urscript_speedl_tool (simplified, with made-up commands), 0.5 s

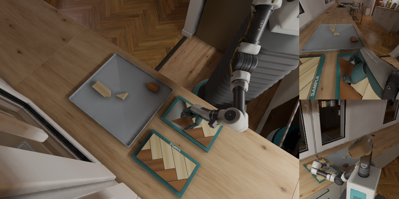R 167 785 236, -49 84 -25, -47 -2 88, 31, tips 14 13 125, 15 74 125, 6 45 63, -10 43 56, -22 42 51. Base. Camera 851, -1 91 41, 100 1 0

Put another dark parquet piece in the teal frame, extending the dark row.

speedl(in_tool([-0.010, -0.010, 0.006, -0.13, 0.00, 0.22]), a=5)
rq_move(212)
set_thumb([0.000, 0.000, 0.000])
set_index([0.000, 0.000, 0.000])
set_middle([0.000, 0.000, 0.000])
set_ring([0.000, 0.000, 0.000])
set_little([0.000, 0.000, 0.000])
set_base([0.000, 0.000, 0.000])
